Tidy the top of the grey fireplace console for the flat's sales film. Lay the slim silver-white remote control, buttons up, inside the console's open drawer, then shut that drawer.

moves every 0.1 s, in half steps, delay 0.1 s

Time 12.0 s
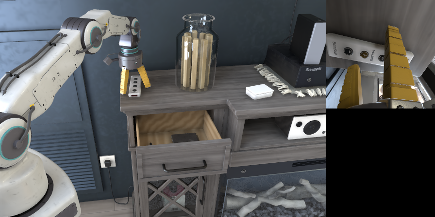C531 R469623495500600500554500416085e446554433

R500502496500500500460
R501502498500500500460
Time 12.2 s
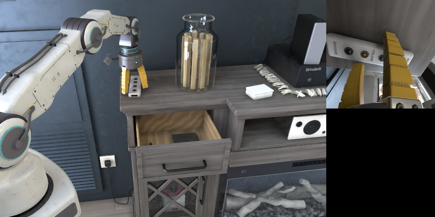C531 R469623495500600500554500416072e446554433

R501502498500500500460
R501502498500500500490
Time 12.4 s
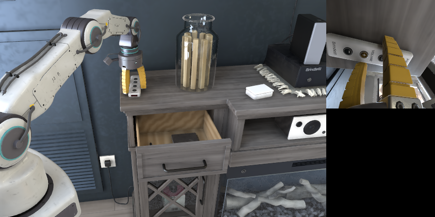C531 R469623495500600500554500416064e446554433

R500490496500500500490
R500470496500500500490
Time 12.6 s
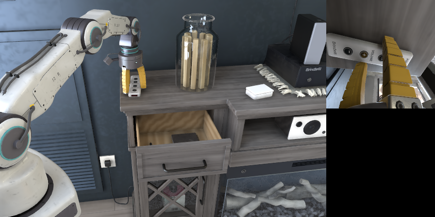C531 R469623495500600500554500416063e446554433

R508452484500508500500
R521446464500518500500
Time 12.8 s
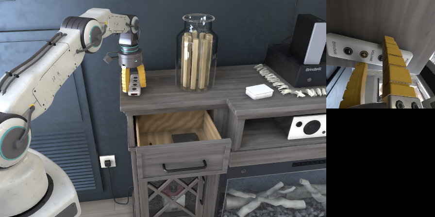C531 R469620495500600499554500416063e446553433

R530460446500528500500
R533480436500534500500
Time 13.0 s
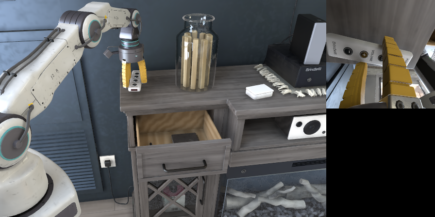C531 R472613490500600500546500411063e447543428

R536498431500534500500
R537502432500534500500
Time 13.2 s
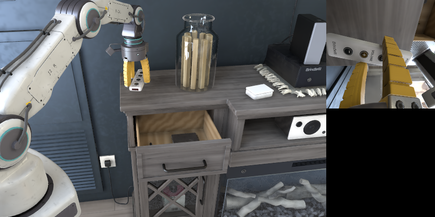C531 R475612483500600500533500406063e449537423

R537504432500536500500
R537506432500536500500
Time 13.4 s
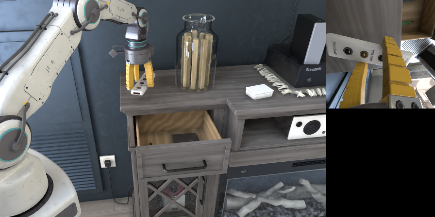C531 R478612478500600500524500403063e449534421

R538510430500536500500
R540512431500534500500
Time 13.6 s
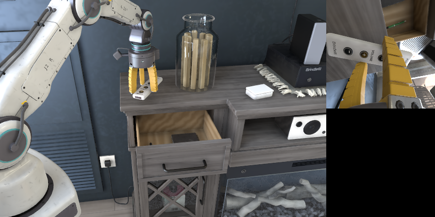C531 R483613468500600500507500400063e452528414

R540514431500534500500
R538514430500536500500
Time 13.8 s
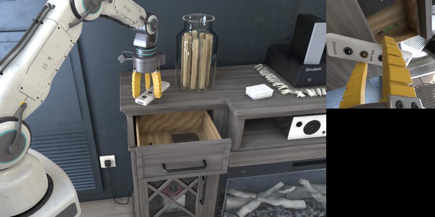C531 R487614463500600500497500400063e453527412

R537516432500534500500
R537520433500532500500
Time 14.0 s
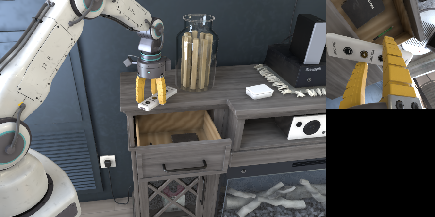C531 R491615455500600500484500401063e455525408

R531518444500528500500
R523514460500520500500
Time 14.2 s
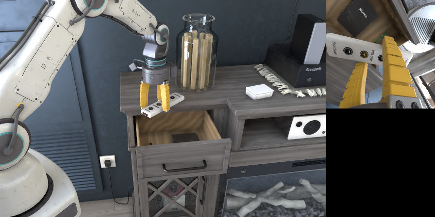C531 R496618446500600500469500405063e459523404

R513510475500512500500
hold
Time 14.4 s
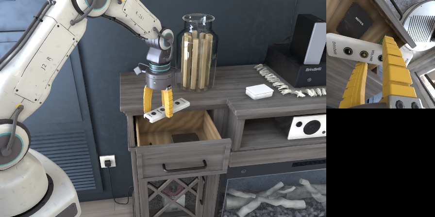C531 R497618444500600500464500407063e459523403

hold
hold
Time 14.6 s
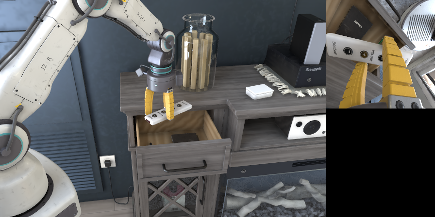C531 R498619442500600500462500408063e460523402

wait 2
R502502501
hold
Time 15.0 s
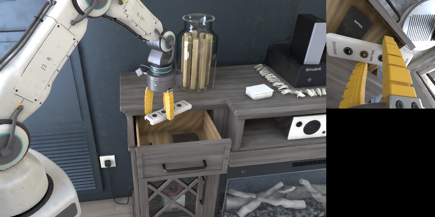C531 R498619442500600500462500408063e460523402

hold
hold
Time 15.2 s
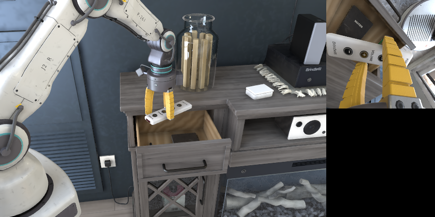C531 R498619443500600500462500408063e460523403

R499524506
R497550514
R497570523
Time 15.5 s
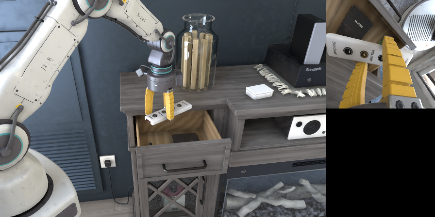C531 R498621443500600500462500408063e460524403

R498580526501498498500
R496584525501492498500
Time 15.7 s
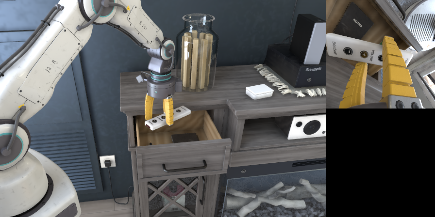C531 R498628446500600500462499408063e462529407

R498578521501484498500
R500564513500474500500
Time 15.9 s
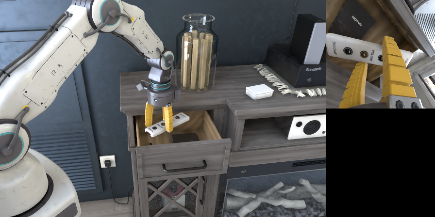C531 R497637448500600500464500407063e464534411

R502548505500466500500
R501538498501464498500
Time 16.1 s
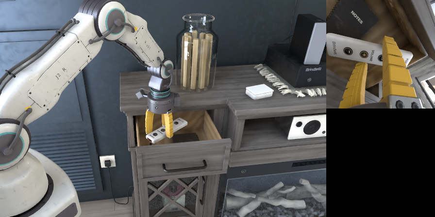C531 R497644450500600500473499404063e466540414

R502532496501464498500
R500528496500462500500
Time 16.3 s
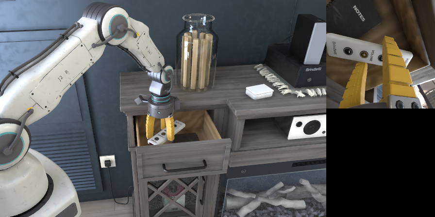C531 R497649450500600500487500401063e467542415

R502526496500462500500
R502526496500462500500
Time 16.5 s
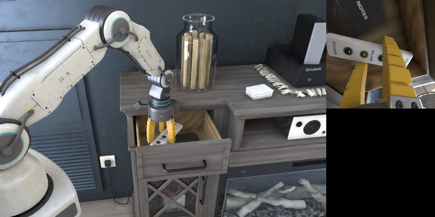C531 R497652450500600500501500400063e468544416

R502526496500464500500
R502526496501464498500
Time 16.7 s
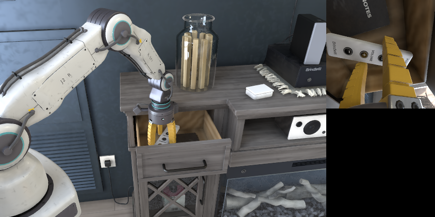C531 R497655450500600500519500402063e469547416

R503526495501462498500
R501526494500462500500
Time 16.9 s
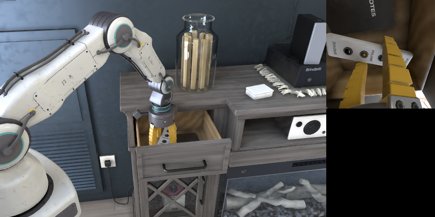C531 R498657449500600500529500404063e469548417

R502526496500464500500
R502528496500468500500
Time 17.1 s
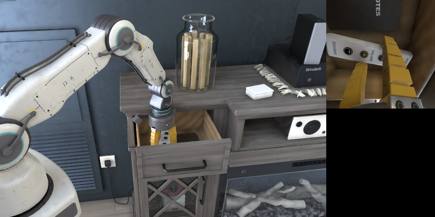C531 R498660449500600500543500410063e470550417

R502532496500472500500
R501532498500482500500
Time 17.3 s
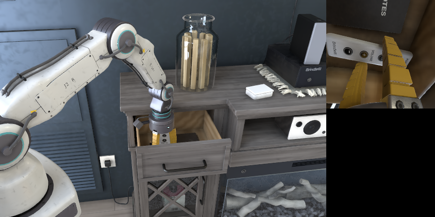C531 R498664449500600500556500417063e471553418

R501532498500492500500
R501528498
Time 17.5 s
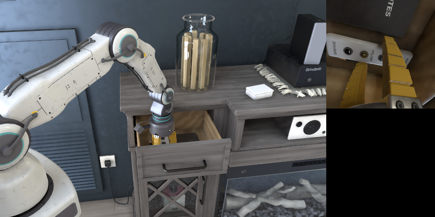C531 R498666448500600500560500420063e471555418

R501524498
R500516500
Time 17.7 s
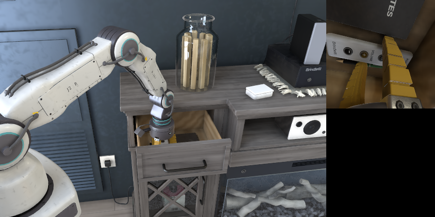C531 R498670448500600500561500421063e472557419

hold
hold
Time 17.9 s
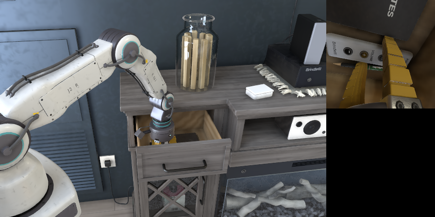C531 R498671448500600500561500421063e472558419

hold
R498504499500500500510
R498504499500500500507
hold
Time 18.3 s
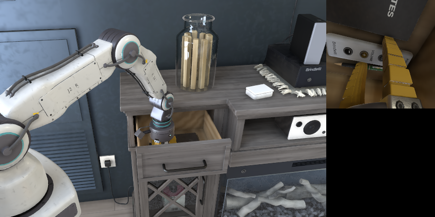C531 R498671448500600500561500421063e472558419

hold
hold
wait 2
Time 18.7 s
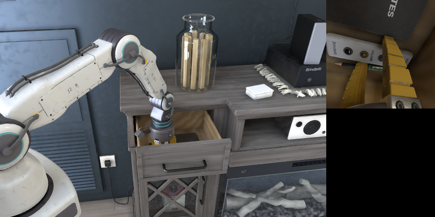C531 R498671448500600500561500421064e472558419

R501504498
R501490498
